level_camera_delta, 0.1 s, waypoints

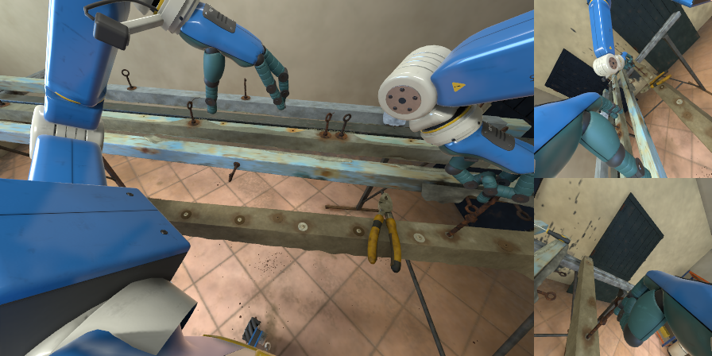R 347 261 207, 32 94 -13, 74 -33 -59, 0, tips 21 44 80, 17 48 125, 6 44 74. L -35 168 331, 8 98 17, -100 9 -2, 96, tips 15 13 123, 21 -106 124, 4 -107 125. Camera 1508, 0 73 69, 100 0 0

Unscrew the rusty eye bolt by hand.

R513498482500500500501t500500500i498507501m500500500 L499499496501500500500t500500500i500500499m500500500
